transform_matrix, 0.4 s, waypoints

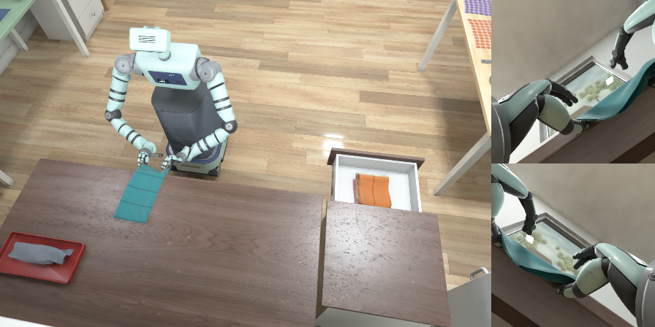R 618 -39 793, 97 26 -3, 3 0 100, 53, tips 13 12 105, 17 87 105, 4 69 106. L 620 81 799, 97 -26 -2, -2 0 -100, 40, tips 13 -13 104, 18 -63 105, 4 -67 105. Base. Camera 1416 704 2284, -51 -12 -85, -17 98 -4
right matrix: -0.257 0.027 0.966 0.618 0.966 0.000 0.257 -0.039 0.007 1.000 -0.026 0.793; gripper: 0.053; thumb: 0.013 0.012 0.105; index: 0.017 0.087 0.105; middle: 0.004 0.069 0.106
left matrix: -0.259 -0.020 0.966 0.620 -0.966 0.000 -0.259 0.081 0.005 -1.000 -0.020 0.799; gripper: 0.040; thumb: 0.013 -0.013 0.104; index: 0.018 -0.063 0.105; middle: 0.004 -0.067 0.105
base: 0.000 0.000 0.000

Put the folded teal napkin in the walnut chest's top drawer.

right matrix: -0.256 0.065 0.964 0.610 0.966 -0.001 0.257 -0.041 0.018 0.998 -0.062 0.800; gripper: 0.045; thumb: 0.013 0.017 0.105; middle: 0.004 0.060 0.106
left matrix: -0.257 -0.070 0.964 0.613 -0.966 0.001 -0.258 0.081 0.017 -0.998 -0.067 0.804; gripper: 0.027; thumb: 0.013 -0.019 0.104; index: 0.018 -0.055 0.105; middle: 0.004 -0.059 0.105
